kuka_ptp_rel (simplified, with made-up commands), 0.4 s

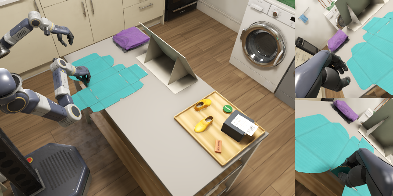R joints -6 35 -64 83 -5 -80 63, 458 104 34, 6 1 -100, 99 14 6, 0, tips 16 39 124, 22 51 126, 3 50 125, -12 48 122, -28 49 109. L joints 76 49 -69 113 47 -79 10, 478 299 179, 7 -1 -100, -99 14 -7, 14, tips 15 -32 124, 21 -62 125, 4 -61 125, -12 -62 122, -28 -64 109. Torso joints 601. Base. Camera 142 -994 1111, 38 53 -76, 81 -59 0

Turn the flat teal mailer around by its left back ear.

R: SET_thumb({thumb_x -1.9, thumb_y -24.9, thumb_z 12.3})
R: SET_index({index_x 2.4, index_y 15.7, index_z 7.5})
R: SET_middle({middle_x -1.5, middle_y 5.8, middle_z 3.3})
R: SET_ring({ring_x -0.4, ring_y 4.9, ring_z 1.6})
L: GRIP(36.8)
L: SET_thumb({thumb_x 0.3, thumb_y 11.7, thumb_z -0.2})
L: SET_index({index_x 0.0, index_y -12.0, index_z 0.0})
L: SET_middle({middle_x 0.0, middle_y -12.1, middle_z 0.7})
L: SET_ring({ring_x 0.0, ring_y -10.9, ring_z 0.0})
L: SET_little({little_x -0.1, little_y -10.5, little_z 0.0})
